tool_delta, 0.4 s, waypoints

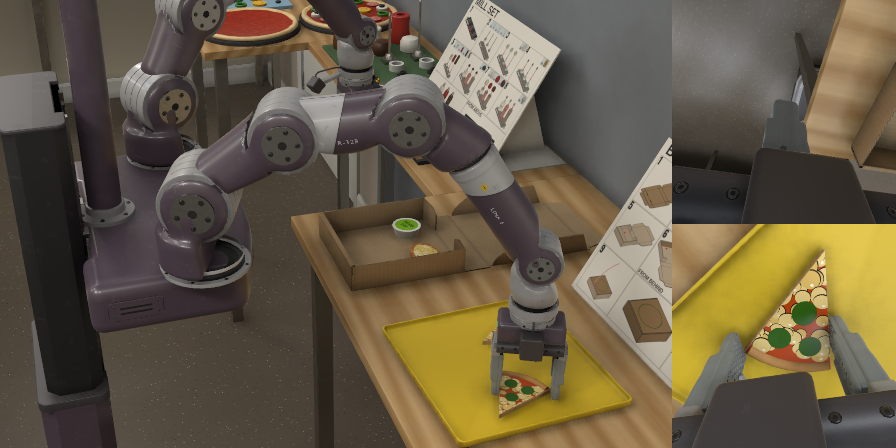R 273 939 1189, 0 100 0, -99 0 14, 76. L 32 833 1842, 0 100 0, 29 0 -96, 0. Base. Camera 1896, 0 49 87, 100 1 0

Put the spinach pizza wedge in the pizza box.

R499499478500500500497 L500500500500500500501 B500500500
